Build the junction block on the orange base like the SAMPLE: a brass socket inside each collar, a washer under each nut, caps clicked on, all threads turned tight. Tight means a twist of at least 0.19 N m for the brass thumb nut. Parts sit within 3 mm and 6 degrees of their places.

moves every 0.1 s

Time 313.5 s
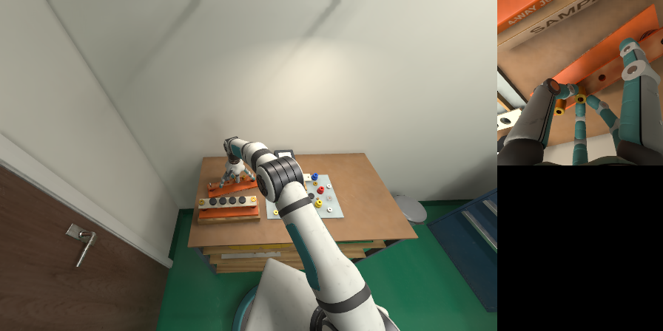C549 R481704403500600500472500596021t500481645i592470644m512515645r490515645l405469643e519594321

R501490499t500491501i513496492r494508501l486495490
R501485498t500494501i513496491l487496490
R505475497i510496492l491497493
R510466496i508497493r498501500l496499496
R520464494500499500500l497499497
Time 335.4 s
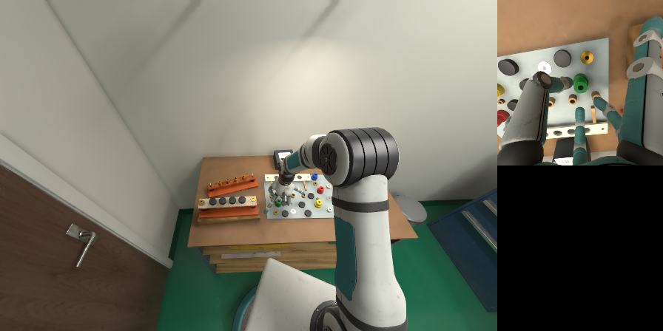C549 R539705371500600500453500588049t500468647i611464631m519526647r481526646l387463629e546561309

R500511499
R500504499
hold
hold
R501499498
hold
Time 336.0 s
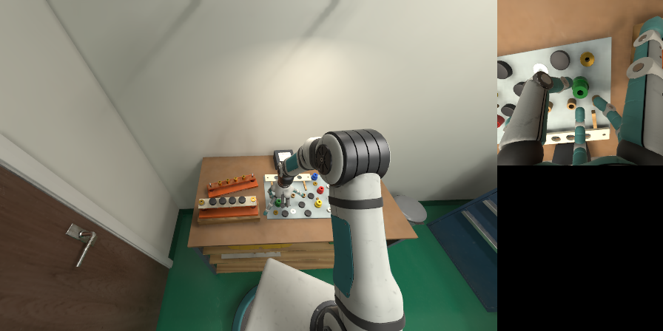C549 R539708371500600500453500588049t500468647i611464631m519526647r481526646l387463629e546563311

R501502499t500504500i502499498m498497500r502498500
R500507499t500507500m496494500r504495500
R500511499t500510500m494491500r506492500
R500510499t500511500m493490500r507491500
R501506499t500505500m497495500r504494500
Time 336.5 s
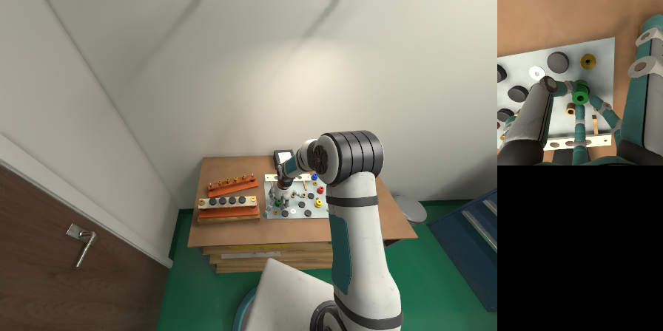C549 R539712371500600500453500588030t500478647i612464630m514519647r486519647l387463629e546566313

R501502499t500504500m497496500r503496500
Rt500503498m498497498r501498498
Rt500508496i498501502m495494496r504495497l504501503
Rt500512493i495502504m493491494r506492495l506502505
R500499499t500513493i492502507m493491494r507491494l506502505
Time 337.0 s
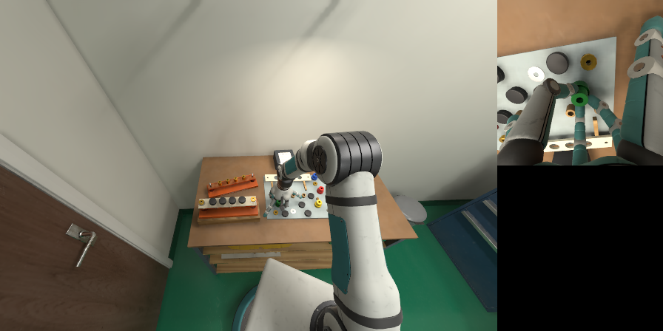C549 R539713371500600500453500588023t500481646i611464631m512516647r488517646l390464631e546567313

Ri492502506l506502505
Ri495501504l506502505
R501495499l506502504
R501489499i496502503l506502504
R500478499i498501502l506502504
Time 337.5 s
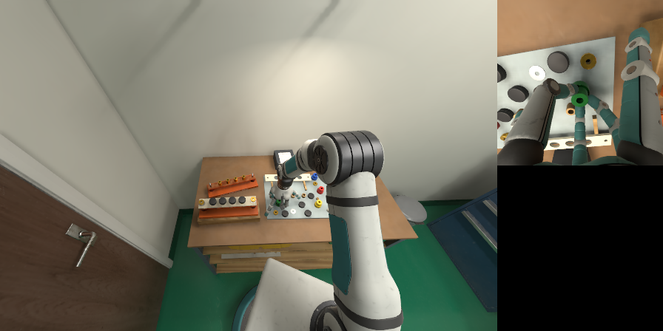C549 R539712371500600500453500588022t500482646i602467639m512515646r488516646l399467638e546565312

R500467499l507502504
R500461498m493492495l507502504
R501459498l507502504
R497459501
R491460504
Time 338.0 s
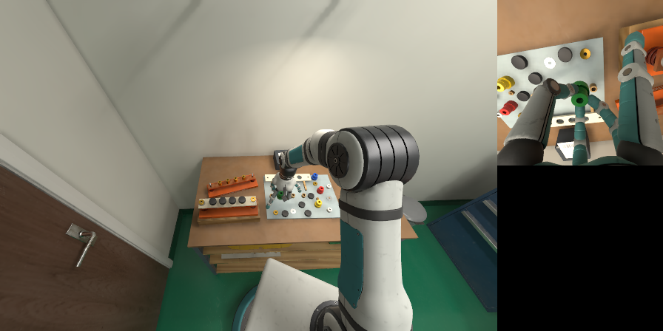C549 R538691372500600500453500588022t500482646i598468641m512515646r488517646l409470644e546554302

R482468509500501500500
R472479515500503500500
R462489519500504500500
R456496523500504500500m492492495l501501500
R453499525500505500500
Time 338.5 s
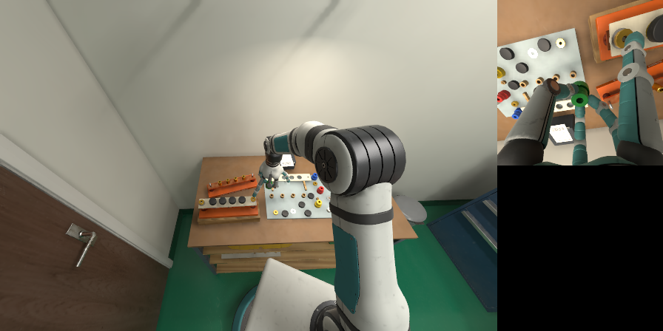C549 R521681381501600500458500591022t500482646i598468641m511515646r488517646l410471645e540556302

R452499525500506501500
R452499525500506501500
R452499525500506501500
R454503524501505500500
R456509523501504500500
